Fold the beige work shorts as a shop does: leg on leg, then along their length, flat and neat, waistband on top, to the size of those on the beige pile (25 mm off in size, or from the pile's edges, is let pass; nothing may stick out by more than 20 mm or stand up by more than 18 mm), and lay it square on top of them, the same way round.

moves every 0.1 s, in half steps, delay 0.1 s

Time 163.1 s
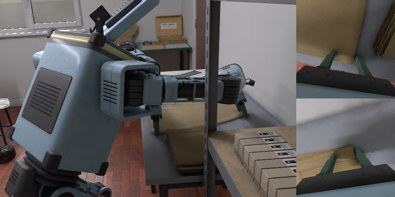C520 R610639568538592507508504400062e567580492 L503639535500600504506504400062e472563600

R499506506500500500495 L500506503501500502495
R499506508498500501490 L499506508500500500490
R500504513 L500506513
R501504512498502501494 L499506516500500500494
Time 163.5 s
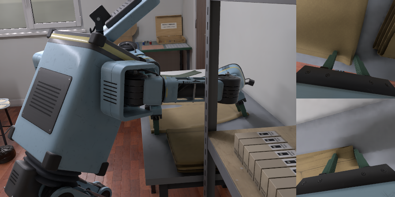C520 R610639569537593506508504400052e566580493 L503639535500600504506504400052e472563601

R500504510 L500506513
R499504508500500500495 L498506511498500501495
R502504509 L500506513
R502504509497500500495 L498506511498500501495
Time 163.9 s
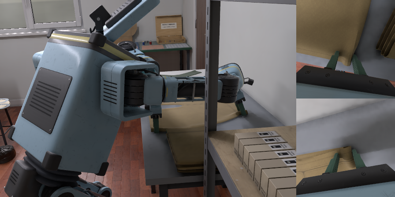C520 R609639571537593506507503400041e566580495 L503639538500600503506503400041e471563603

R500504507 L498506511
R500504507497502500494 L499506508498500501495
R500504507 L500506510
R500504507500500500496 L500506507497498500495
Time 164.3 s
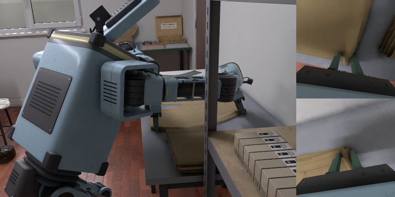C520 R609639573537593505507502400030e565580498 L502639540500600503506503400031e470563604

R502504506500500500500 L499506508
R501504504497500500494 L499506506498500501495
R501504504 L500506507
R501506504498500501495 L499506506498500501494
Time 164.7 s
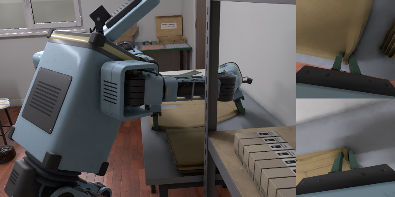C520 R609639574537593504507502400020e564580499 L502639541500600502506502400021e469563606

R501506504 L499506506
R502504503500502500495 L498506504497500500495
R502504503499502498500
R501506502497500500497 L500506503498500501495
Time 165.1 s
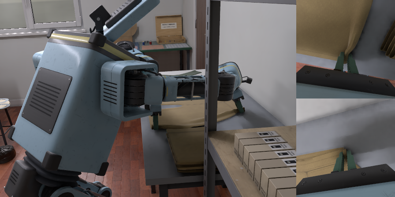C520 R609639575537593504507501400011e564580501 L502639542500600501506501400012e469563607

R501506502
hold
hold
R501506502
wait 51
R501500502 L498496504497500500500
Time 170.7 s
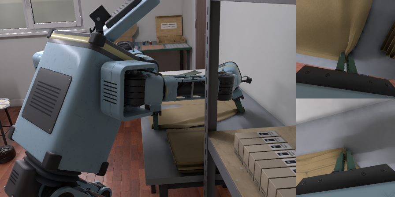C520 R609639575537593502507500400008e564580502 L502639542500600500506500400008e469563607

R500494503499500498500 L498486507
R498488504 L496474508496498501500
R498482504499498498500 L496466508496496501500
R498480504497498500500 L496460511496496501500
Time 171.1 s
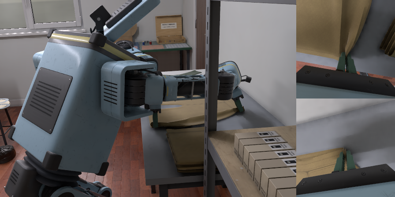C520 R609637575538593502507499400008e563579502 L502636543500600498507498400005e467562610

R495478506 L495458514497498500500
R495478506498500497500 L493456518496498501500
R495476506498498497500 L493454518494496499500
R494476509498498497500e498480511 L493454520494496499500
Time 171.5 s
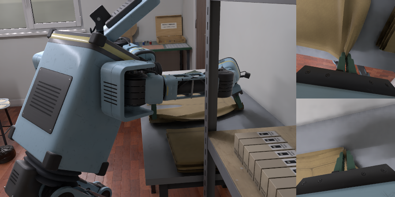C520 R608633577539592501508498400008e563577503 L501627546500600495509495401005e463558614

R493476510495498496500 L493454523494496499500
R493476510494498495500 L492454526493496500500
R491476512496498495500 L493456528493496500500e468478527
R492478513496498495500 L493458530494496499500
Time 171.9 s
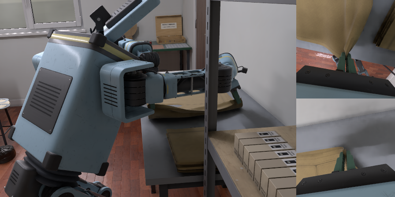C520 R607628578541591499509495401008e562573506 L500618550501600492512491401005e457555620

R491480514496498495500 L493458530494496499500
R491482514495498496500 L494462532494496499500
R491482512495498496500 L494466532496496501500
R491484512496498495500 L493470528496496501500
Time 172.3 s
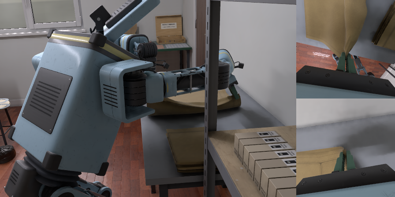C520 R605623582544590496511491401008e561571510 L498608558503599486515486402005e450551626

R492486513498498497500 L494472525496496501500
R493488510498498497500 L495476524497498500500
R494490509 L496482521497498500500
L497490512
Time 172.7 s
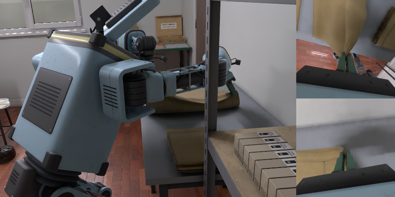C520 R603620584546589495512488401008e559570513 L497603563503599484517484403005e444550630

hold
R500500500
hold
hold
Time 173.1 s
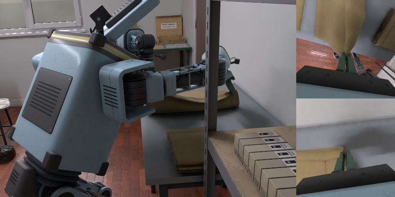C520 R603619585547588495512488401008e559569513 L497601565503598483518483403005e443550631

hold
hold
hold
hold
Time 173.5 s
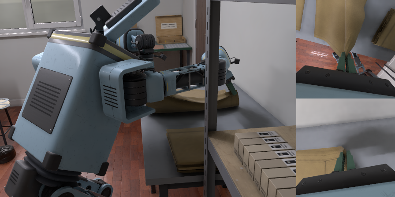C520 R603619585547588495512488401008e559569513 L497601565503598483518483403005e443550631

B501502499
B504506497
B506510496
B509513494
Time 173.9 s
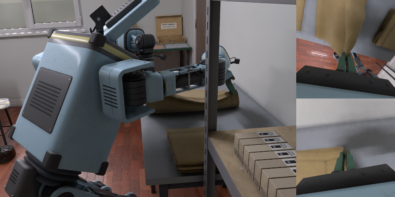C520 R603619586547588495511488401008e559569514 L497601566503599483517483403005e443550632

B511516493
B513520491
B515523490
B517526488
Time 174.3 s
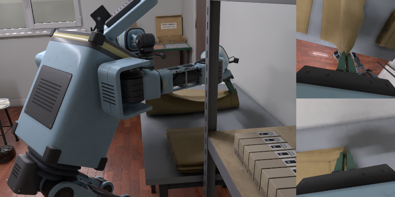C520 R603619590546588493509488401008e557569519 L496601573503599483515483403005e444550640

B519529487
B520531486
B521533485
B523534485
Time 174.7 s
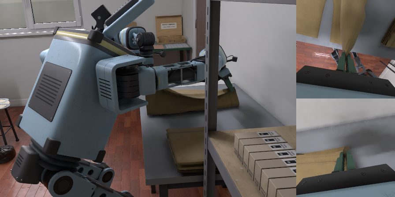C520 R603619599546588492505488401008e555569529 L496601586502598483511483402005e447550653

B524536484
B525537483
B525538482
B525539482
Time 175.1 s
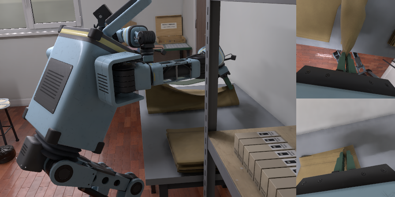C520 R605619608546588489500488401008e553569541 L497601601501598483506483402005e451550670

B525539483
B526538483
B525538483
B524537483
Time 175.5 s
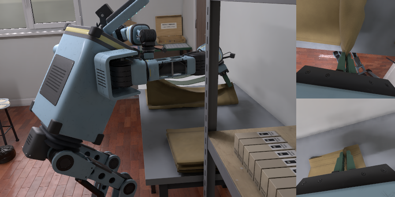C520 R606619619545588487495488401008e551569554 L498601617500598483501483402005e456550689

B523535484
B523534485
B522532486
B520530487
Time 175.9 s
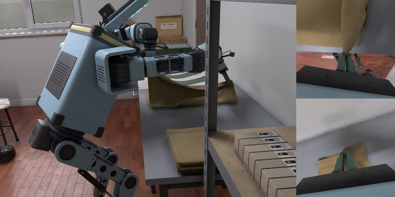C520 R608619628544588485490488401008e550569566 L500601631499598483496483402005e462550706

B518527487
B516525488
B514522490
B512519492
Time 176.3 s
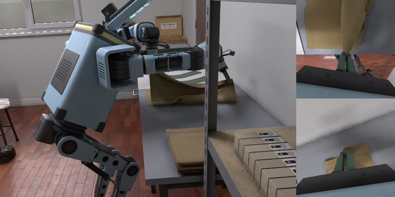C520 R610619635544588483486488402008e550569576 L502601642499598483493483402005e467550718

B509515494
B507511495
B505508496
B503505498
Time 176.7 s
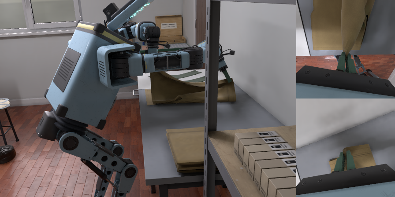C520 R611619639544588482485488402008e550569581 L504601648498598483491483402005e469550726

hold
hold
hold
hold
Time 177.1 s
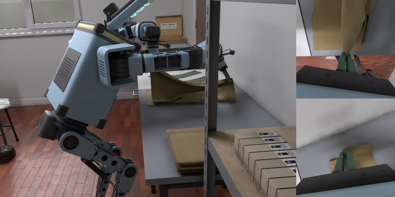C520 R611619639543588482484488402008e550569582 L504601649498598483491483402005e470550727

hold
hold
hold
hold
R498500501 L492498503497498500500
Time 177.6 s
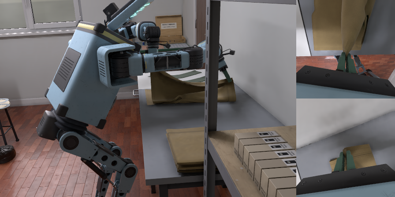C520 R611619639543588482485488402008e550569582 L504601649498598483491483402005e470550727

R497500502497498500500 L483498508496496501500
R494500502 L477496510496494501500
R494500502496498498500 L474498509494494499500
R494502502496498498500 L474498512493494500500
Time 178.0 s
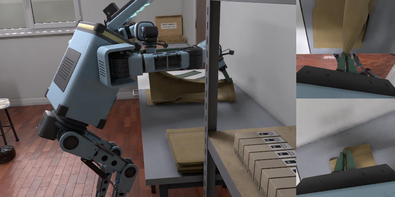C520 R610619640544588481485486402008e549569582 L500600650499598480494480402005e468550730

R494504505496498498500 L475498514491494502500
R494504505494498499500 L482500516491494502500
R494504505494496499500 L488504517491494502500
R494506505494498499500 L492510519488494501500
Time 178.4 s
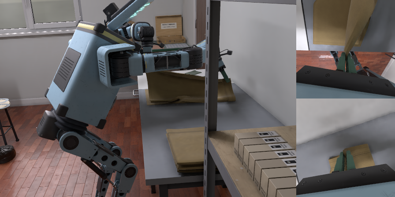C520 R609620641545587479487483402008e549569584 L496600653500596474499474404005e462552736

R495508504493500498500 L493518520487496500500
R495510506492500499500 L494528522487496500500
R495512506492500499500 L494534522488496501500
R495516506492500499500 L495540524488496501500e463532528
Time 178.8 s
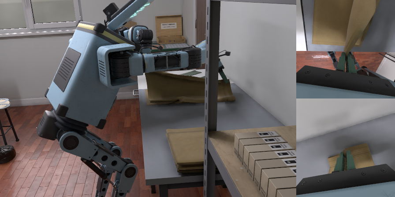C520 R608622642546585475488478403008e548570586 L494605658501594465502465406005e455559742

R496516505493502498500 L497542522487496500500
R495516506493502498500 L496544521487496500500
R495518506492502499500 L496544521487496500500
R495518506492500499500 L499540518489498498500
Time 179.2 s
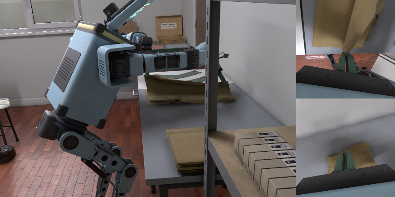C520 R606625643546583469486472405008e547572591 L493614662502590456505456410005e448567748

R498516504494500499500 L499538516490498500500
R498514504494500499500 L501536514493500500500
R497514502 L501534514493500500500
R497514502497500500500 L502534513492500499500
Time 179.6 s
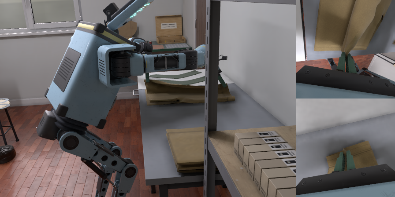C520 R606629644547581465486468406008e545574595 L494622666503587450505450413005e441574751

R500514503497500500500 L502532513
R498514504494500499500 L503530510494500499500e485516504
R498512501 L504528509493500500500e488510504
R498510501497500500500 L503526508e490514503
